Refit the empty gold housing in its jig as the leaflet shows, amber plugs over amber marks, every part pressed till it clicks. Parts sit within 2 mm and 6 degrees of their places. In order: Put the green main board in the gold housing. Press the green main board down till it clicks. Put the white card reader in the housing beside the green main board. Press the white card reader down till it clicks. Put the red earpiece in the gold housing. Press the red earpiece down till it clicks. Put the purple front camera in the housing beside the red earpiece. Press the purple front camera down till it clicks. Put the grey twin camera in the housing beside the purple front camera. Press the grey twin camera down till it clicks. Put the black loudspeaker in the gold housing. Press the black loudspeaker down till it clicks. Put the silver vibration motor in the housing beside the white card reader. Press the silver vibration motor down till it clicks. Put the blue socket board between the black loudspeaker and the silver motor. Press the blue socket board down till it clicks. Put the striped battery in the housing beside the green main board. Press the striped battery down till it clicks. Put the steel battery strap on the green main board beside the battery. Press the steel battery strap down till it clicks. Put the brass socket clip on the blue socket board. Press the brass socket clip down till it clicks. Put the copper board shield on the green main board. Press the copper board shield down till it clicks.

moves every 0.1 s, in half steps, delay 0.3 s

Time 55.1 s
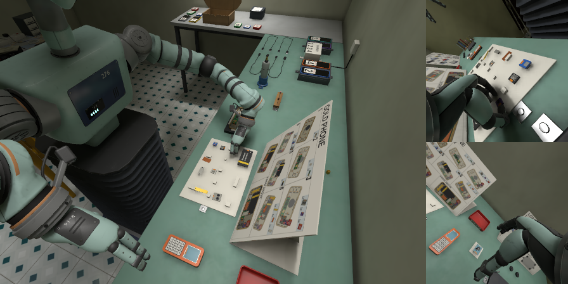C547 R455588273500600500592500461080t513490603i518589604m503590605e362543261 L517655380500600500545500589011t514478591i514444591m505464562e490606460

Li500505500
Lt500498500i500505500
Lt500501499i500501499
Lt501498498i501502498m500500499
Li501502498m500500497
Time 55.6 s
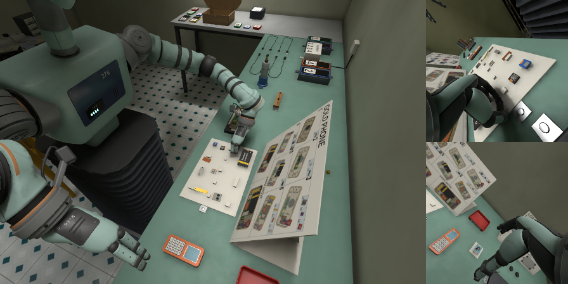C547 R455588273500600500592500461080t513490603i518589604m503590605e362543261 L517655380500600500545500589004t514474591i515450592m505464562e490606460

L499496502t501496499i501504499
L499492502t500496499m500500497
L497486501t500495499m500500497
L497476501t500494498i500506498
L499466504t501493497i501507497m500500497
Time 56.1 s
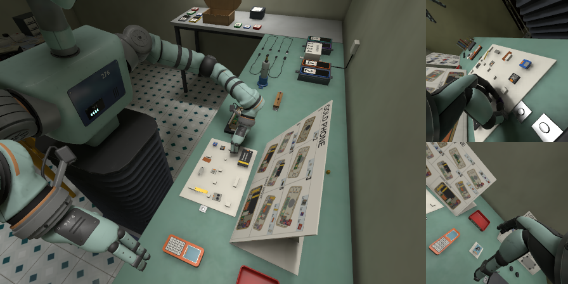C547 R455588273500600500592500461080t513490603i518589604m503590605e362543261 L517655380500600500545500589004t515474590i516451591m506464559e490606460

L502462518500498500500
L506464541
L512476580500494500500i501507496m500500498
L516490609500492500500
L514502602500492500500
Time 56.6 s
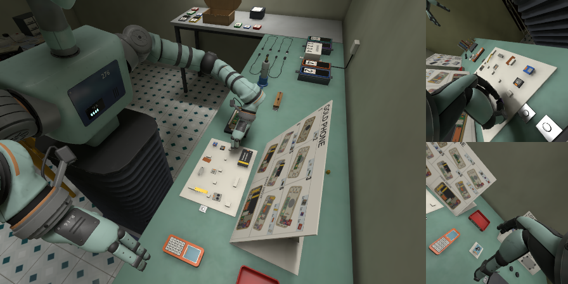C547 R455588273500600500592500461080t513490603i518589604m503590605e362543261 L517648383500600500544500590003t515474591i516452593m506464556e490601465

L510510575502494501500m500499499
L505510543
L502506518500498500500
L500502506
hold
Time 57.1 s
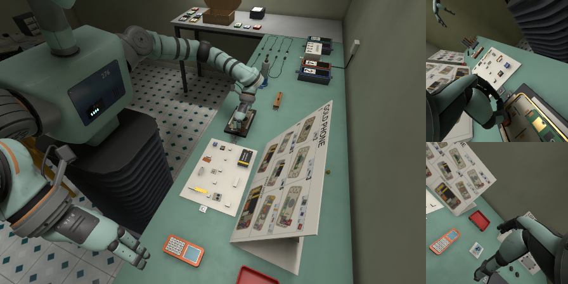C547 R455588274500600500592500461080t513490603i518589604m503590605e362543261 L521648406500600500538500592004t515474591i515452592m506463554e484598480

L497496501
hold
hold
L498502499
L498508499500498500500
L498508499
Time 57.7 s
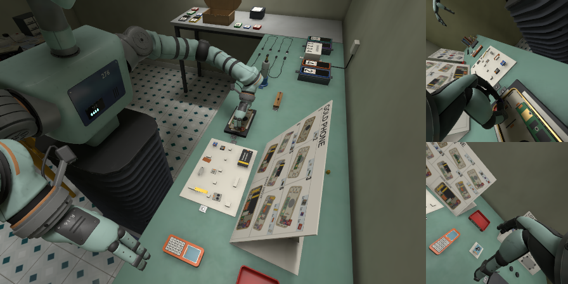C547 R455588274500600500592500461080t513490603i518589604m503590605e362543261 L521648407500600500538500593004t515474591i515452592m506463553e483598481

L499506502
hold
L497500501
hold
hold
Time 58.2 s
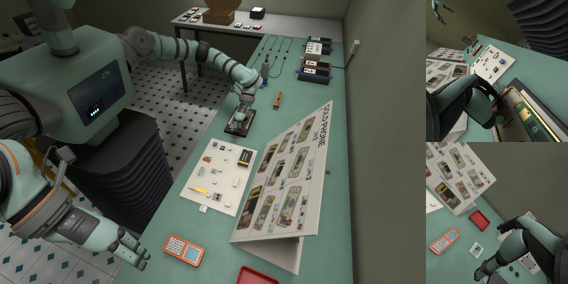C547 R455588274500600500592500461080t513490603i518589604m503590605e362543261 L521651407500600500537500593004t515474591i515452592m506463553e483599480

Lt500495498i501506497
Lt500498499i500502499
Lt500501500i500499500
Lt500502500i500498500
Lt500502500i500497500
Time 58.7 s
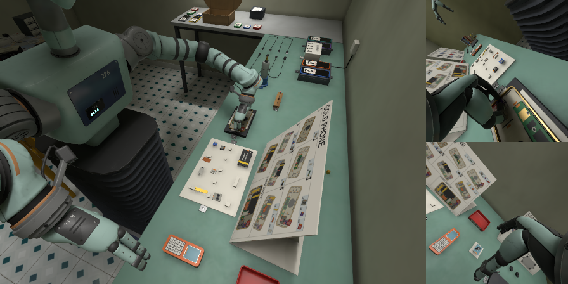C547 R455588274500600500592500461080t513490603i518589604m503590605e362543261 L521651407500600500537500593004t515474591i515452592m506463553e483599480

Lt500503500i500497500
Lt500503500i500496500
Lt500501500i499496500
hold
L502494501i499499500
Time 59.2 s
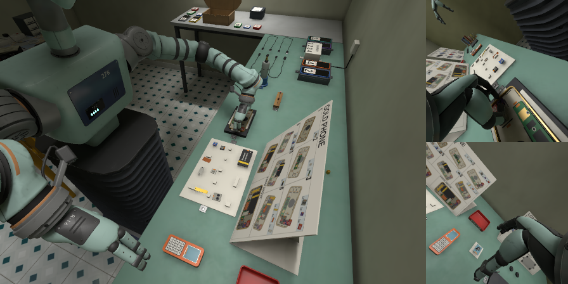C547 R455588274500600500592500461080t513490603i518589604m503590605e362543261 L521651407500600500537500593009t515477591i515448592m506463553e483599480

L504494500t500499500i500499500m500500502
Lm500500505
L498496499
Lm500500505
Lm500500504
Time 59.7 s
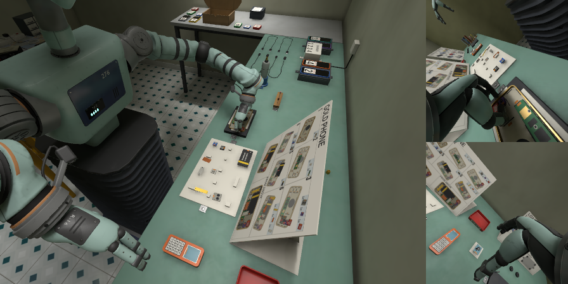C547 R455588274500600500592500461080t513490603i518589604m503590605e362543261 L522650407500600500537500593010t515476591i515445592m506463555e483599480

Lt500497500i500503500m500501504
Lt500495500i500506500
hold
Li501506500
Li501506500
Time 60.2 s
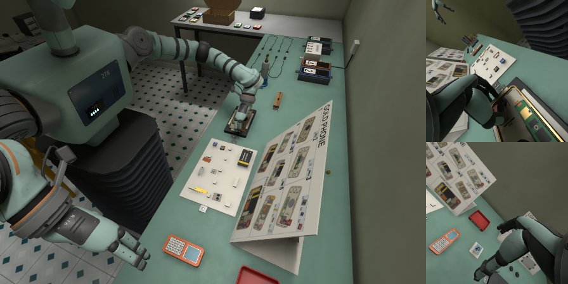C547 R455588274500600500592500461080t513490603i518589604m503590605e362543261 L522650407500600500537500593006t515474591i515448592m506464562e483599480

Lt500499500i501506500
Lt500497500i501505499
Lt500496500
Lt500496499
L497498501t500495500
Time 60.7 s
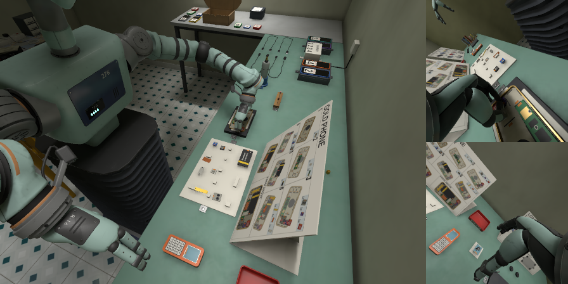C547 R455588274500600500592500461080t513490603i518589604m503590605e362543261 L522650407500600500537500593000t515471591i516456592m506464562e483599480

L498500499t500495500
L498500499t500500499
Lt500498498i500503498m500500499
L497498501m500500498
L497500501m500500497
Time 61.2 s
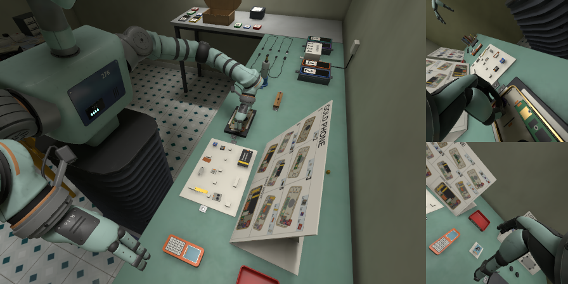C547 R455588274500600500592500461080t513490603i518589604m503590605e362543261 L522651407500600500537500593000t514467591i516457592m506464562e483599480

L497502501
L499502502m500500498
L499502502500498500500m500500498
L497502501500494500500
L497506501
L499510502
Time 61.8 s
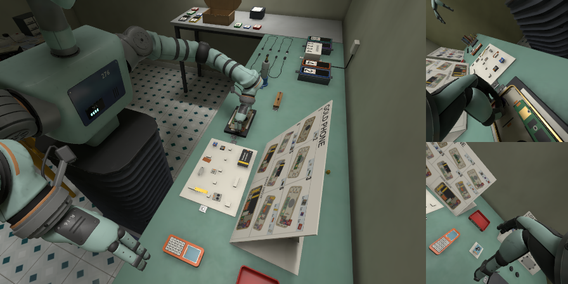C547 R455588274500600500592500461080t513490603i518589604m503590605e362543261 L522651407500600500537500593000t514466590i516458591m506464559e483600480

L499514502
L499518502
hold
L499516502
L499510502
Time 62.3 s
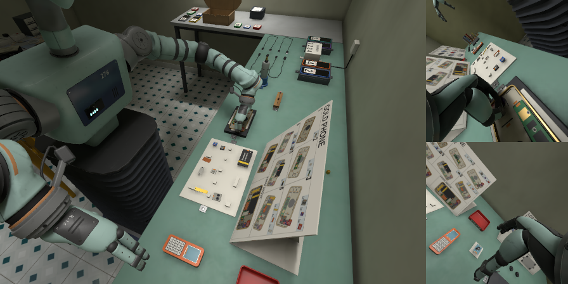C547 R455588273500600500592500461080t513490603i518589604m503590605e362543261 L522652407500600499534500594000t514467589i516458590m506464558e483600480

L499502504502500501500
L499494504
L499488502
L497488501
hold
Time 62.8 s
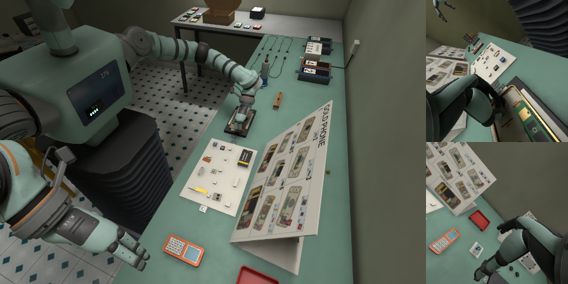C547 R455588273500600500592500461080t513490603i518589604m503590605e362543261 L522652407500600500535500594000t514467590i516458590m506464558e483600480

hold
Lt501498499
L498496499t501499499
L497494492t500503500i500496500m500500501
L492488477t499512501i498486501m500500502
